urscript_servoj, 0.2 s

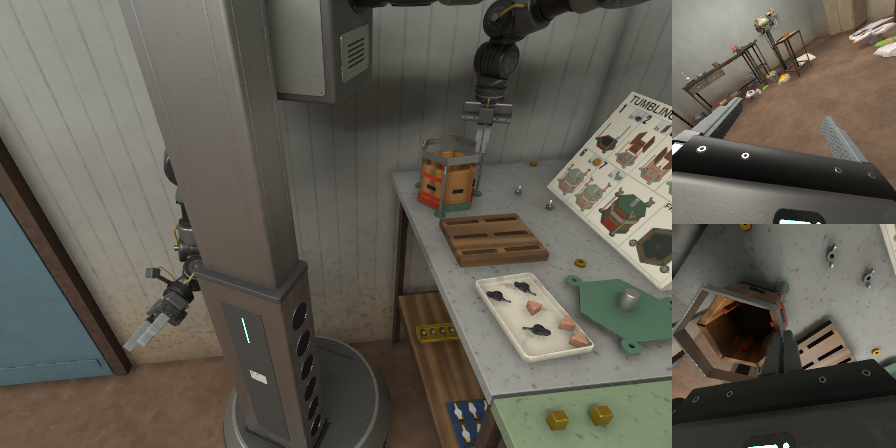R joints 87 58 -114 120 -68 -14 -32, 391 -376 1013, 0 -1 -100, 4 -100 1, 3. L joints -4 -4 137 16 59 39 -159, -285 219 747, -99 -1 -14, 8 77 -63, 110. Torso joints 930. Base. Camera -580 -435 1422, 74 37 -57, 42 -91 -5
servoj([1.5175, 1.0093, -1.9892, 2.1004, -1.1860, -0.2529, -0.5660]) # right
rq_move(249) # right
servoj([-0.0728, -0.0678, 2.3878, 0.2856, 1.0222, 0.6778, -2.7751]) # left
rq_move(0) # left
set_torso([0.930])
set_base([0.000, 0.000, 0.0000])

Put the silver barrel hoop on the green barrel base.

servoj([1.4624, 1.0101, -1.9630, 2.0782, -1.1674, -0.2782, -0.5933]) # right
rq_move(255) # right
servoj([-0.0735, -0.0666, 2.3952, 0.2860, 1.0156, 0.6824, -2.7822]) # left
set_base([0.000, 0.000, 0.0001])
